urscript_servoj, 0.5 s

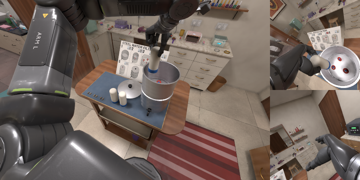R joints 12 50 70 139 -98 91 -104, 282 -369 1372, 75 60 -30, 67 -67 32, 96, tips 15 -12 123, 21 106 124, 4 106 125, -13 107 122, -28 104 102. L joints 123 29 -104 95 83 -104 105, 496 204 1238, 0 0 -100, -68 -73 0, 42, tips 15 -18 124, 24 -75 125, 6 -75 125, -11 -43 56, -22 -42 51. Torso joints 380. Base. Head 30 48. Camera 60 71 1472, 58 32 -75, 50 -87 2
servoj([0.2174, 0.8691, 1.2292, 2.4250, -1.7157, 1.5907, -1.8203]) # right
rq_move(0) # right
set_thumb([0.015, -0.012, 0.123]) # right
set_index([0.021, 0.106, 0.124]) # right
set_middle([0.004, 0.106, 0.125]) # right
set_ring([-0.013, 0.107, 0.122]) # right
set_little([-0.028, 0.104, 0.102]) # right
servoj([2.1499, 0.5109, -1.8085, 1.6623, 1.4413, -1.8099, 1.8301]) # left
rq_move(144) # left
set_thumb([0.015, -0.018, 0.124]) # left
set_index([0.024, -0.075, 0.125]) # left
set_middle([0.006, -0.075, 0.125]) # left
set_ring([-0.011, -0.043, 0.056]) # left
set_little([-0.022, -0.042, 0.051]) # left
set_torso([0.380])
set_base([0.000, 0.000, 0.0000])
set_head([0.5220, 0.8395])

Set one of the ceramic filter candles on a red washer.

servoj([0.2180, 0.8709, 1.2294, 2.4245, -1.7150, 1.5907, -1.8194]) # right
servoj([2.0173, 0.5361, -1.8540, 1.7627, 1.3412, -1.7330, 1.9542]) # left
rq_move(184) # left
set_thumb([0.016, -0.039, 0.120]) # left
set_index([0.023, -0.064, 0.123]) # left
set_middle([0.006, -0.064, 0.122]) # left
set_ring([-0.011, -0.043, 0.055]) # left
set_base([0.000, 0.000, -0.0004])
